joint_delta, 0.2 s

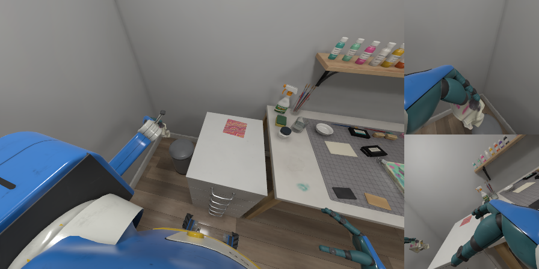R joints -45 58 -1 105 -5 48 124, 302 -338 936, 23 96 -16, 97 -22 9, 96, tips 15 -12 123, 21 106 124, 4 106 125. L joints -3 37 -3 113 -9 -72 119, 551 437 934, 72 -6 -69, -9 -100 0, 0, tips 10 -57 118, 20 -38 121, 4 -69 124. Torso joints 683. Base. Head 20 50. Camera 124 22 1469, 60 22 -77, 34 -94 0

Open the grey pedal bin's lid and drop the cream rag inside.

R499500500503500498499500i500500500 L499501501499501502500500t508485492i498511493m500506498 B500501500
